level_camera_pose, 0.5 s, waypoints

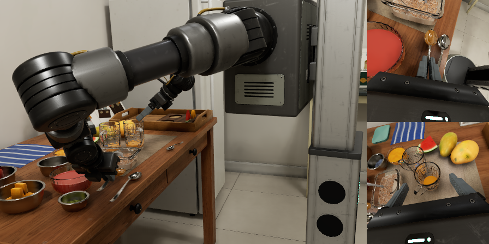R -166 274 1318, -75 64 15, 19 -1 98, 104. L -232 372 926, 13 69 71, 98 0 -18, 7. Base. Camera 1178, -1 23 97, 100 4 0
R458569580425564515519499598104 L442593482513569571598500482007 B500500500

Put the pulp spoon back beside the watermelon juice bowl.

R459568580 L442600482513569571598500482027
